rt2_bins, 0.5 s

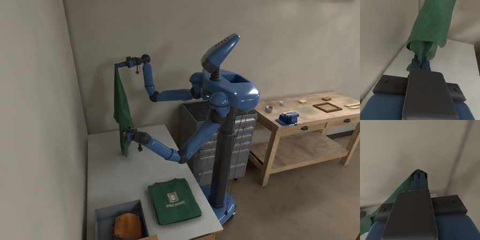R 683 -405 703, 98 -5 -21, -4 -100 4, 2. L 656 71 359, 38 -86 -34, -92 -35 -15, 7. Base. Camera 674 1450 1206, -23 -85 -48, -97 25 3

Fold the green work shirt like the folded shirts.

0 124 91 93 125 136 127 246 123 145 194 146 126 134 244 128 128 128
